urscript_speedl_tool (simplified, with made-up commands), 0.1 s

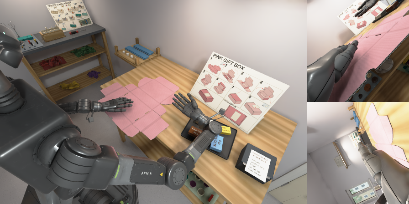R 146 524 558, -62 -72 31, -23 54 81, 28, tips 55 104 74, 27 143 97, 4 150 107, -18 145 97, -40 120 88. L -209 739 616, 48 86 15, -82 50 -26, 28, tips 56 -104 75, 26 -141 101, 4 -153 102, -18 -145 97, -40 -123 85. Base. Camera 1530, 0 72 70, 100 0 0

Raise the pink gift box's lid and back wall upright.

right: speedl(in_tool([0.007, 0.005, -0.001, 0.00, 0.00, 0.00]), a=5)
right: rq_move(180)
right: set_thumb([0.000, 0.000, 0.000])
right: set_index([0.000, 0.000, 0.000])
right: set_middle([0.000, 0.000, 0.000])
right: set_ring([0.000, 0.000, 0.000])
right: set_little([0.000, 0.000, 0.000])
left: speedl(in_tool([0.000, 0.000, 0.000, 0.00, 0.00, 0.00]), a=5)
left: rq_move(179)
left: set_thumb([0.000, 0.000, 0.000])
left: set_index([0.000, 0.000, 0.000])
left: set_middle([0.000, 0.000, 0.000])
left: set_ring([0.000, 0.000, 0.000])
left: set_little([0.000, 0.000, 0.000])
set_base([0.000, 0.000, 0.00])
